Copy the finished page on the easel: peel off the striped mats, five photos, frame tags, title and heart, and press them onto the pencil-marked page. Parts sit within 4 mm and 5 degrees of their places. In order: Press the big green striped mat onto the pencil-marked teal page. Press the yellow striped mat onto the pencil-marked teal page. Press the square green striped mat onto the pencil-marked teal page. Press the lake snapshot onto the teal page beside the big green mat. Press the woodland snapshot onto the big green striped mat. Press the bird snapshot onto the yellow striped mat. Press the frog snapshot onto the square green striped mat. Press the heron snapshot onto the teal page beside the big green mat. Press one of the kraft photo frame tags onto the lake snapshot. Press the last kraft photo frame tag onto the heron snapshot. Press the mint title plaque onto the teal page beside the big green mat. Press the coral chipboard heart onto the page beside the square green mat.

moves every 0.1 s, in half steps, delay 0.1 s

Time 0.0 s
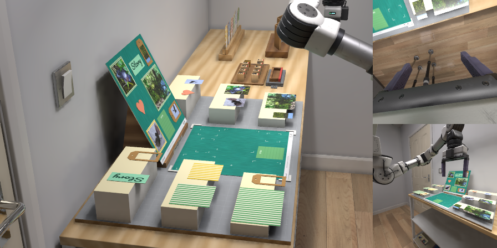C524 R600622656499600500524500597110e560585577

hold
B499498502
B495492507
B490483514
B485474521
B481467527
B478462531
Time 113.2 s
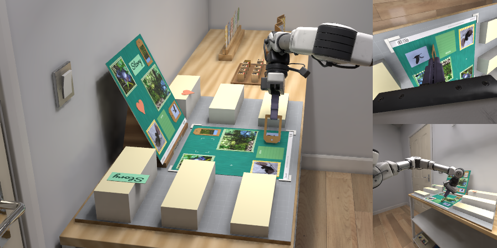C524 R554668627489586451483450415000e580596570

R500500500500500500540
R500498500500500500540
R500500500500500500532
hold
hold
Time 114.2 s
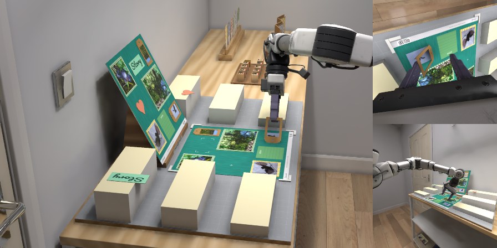C524 R554669627490587453482451414065e580596569

R502526511527500494500
R501530510533500494500
R501530510536500494500
R501526507537500493500
R501524507536500491500
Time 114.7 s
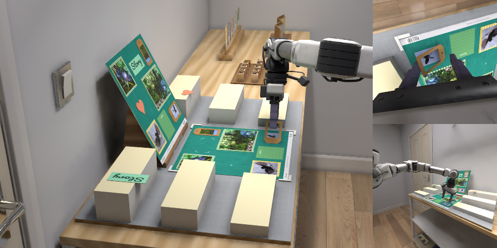C524 R555676629495597478480477405065e581603556

R501522504534500493500
R500518503528500495500
R501512501521500497500
R500506503511500498500
R501502501504500499500
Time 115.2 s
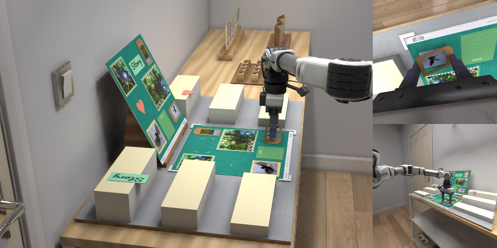C524 R555680630499600499479499402065e583610545

hold
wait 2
R499506501501500499500
R497512503
R498516504503500497500
R501514504504500499500
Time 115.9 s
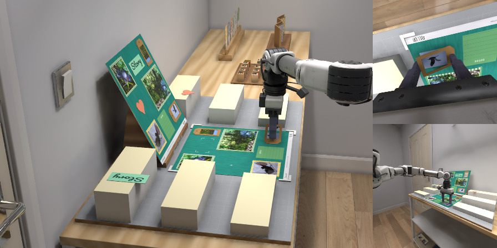C524 R555682630500600500479500402065e583611545

R501510504507500499500
R501506504507500499504
hold
R501506504
R501506504
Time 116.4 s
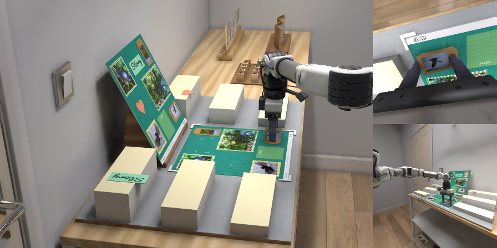C524 R555683631501600504479504402069e584613544

hold
R500498497499500501500
R499494490496500501500
R498496486493500501500
R498504486493500501500
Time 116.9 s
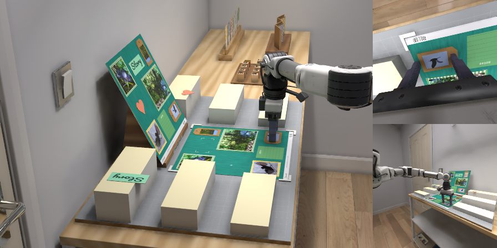C524 R555683630500600502479502402069e584612544

R499512490
R502516496
R500512500
hold
hold
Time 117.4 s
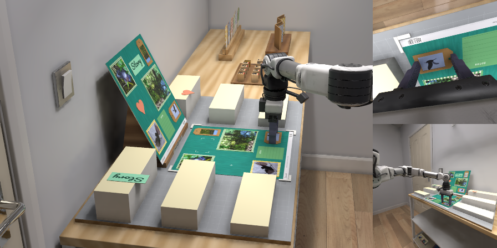C524 R555684629499600500479500402069e584612544

R500498500499500499500
R499484496499502499500
R484472480494510500500
R466466458490518504460
R450464440486526505460
R439462428484532507460
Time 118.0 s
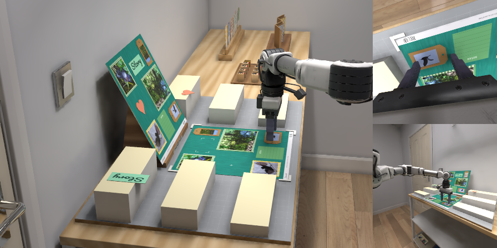C524 R550679624498600495471495404069e585607543

R436464423484534507500
R435468424483534508469
R436474426484534509500
R436476426483534511500
R435478424484534512500
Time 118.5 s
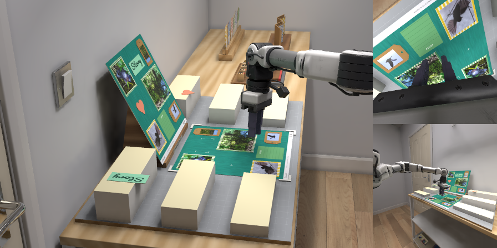C524 R534671605489598483446480419024e589601538

R433478425485534514500
R435480427487534512500
R433480428488534514500
R433478428487534515500
R433478428488534517500
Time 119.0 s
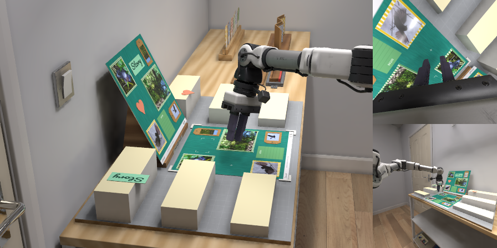C524 R518665587472593477428464441024e593597531

R435478430491534517500
R435478430491534517500
R435478430491534517500
R433478431492534518500
R433478431495534518500
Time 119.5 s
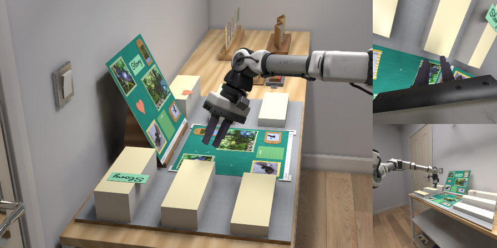C524 R501659569453586480420449468024e599598523

R434478433495534518500
R434478433496534520500
R434480433496534520500
R434482433498534518500
R436486434499534520500
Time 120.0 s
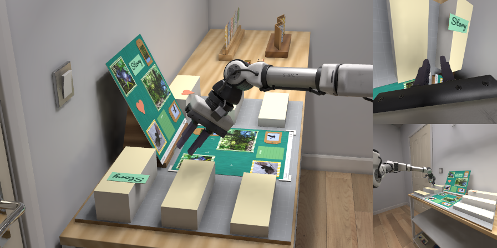C524 R484654552436577494424436493024e604604517

R436494434501534521500
R439502437501534518500
R448506447501528516500
R462506462501522513500
R480504478
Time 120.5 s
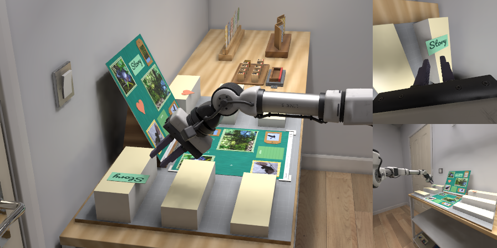C524 R470653537426566513435425512024e602617516

R492502491500506503500
hold
hold
hold
R496516501501500510500
